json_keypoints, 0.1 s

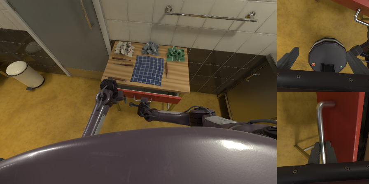R 490 -96 42, 63 -16 -76, 74 -19 65, 12. L 431 105 204, 0 0 -100, 0 -100 0, 110. Base. Camera 121 -7 902, 47 -5 -88, -11 -99 0
{"right": {"points": [414.9, -76.3, 133.1, 478.4, -92.9, 31.3, 501.7, -98.9, 51.9]}, "left": {"points": [431.2, 105.3, 324.0, 430.9, 40.4, 203.9, 430.9, 170.4, 204.0]}, "base": [0.0, 0.0, 0.000]}

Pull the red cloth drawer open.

{"right": {"points": [408.1, -74.5, 134.1, 475.9, -92.2, 36.2, 490.6, -96.1, 49.1]}, "left": {"points": [430.8, 105.5, 324.1, 430.6, 40.5, 204.0, 430.7, 170.5, 204.1]}}
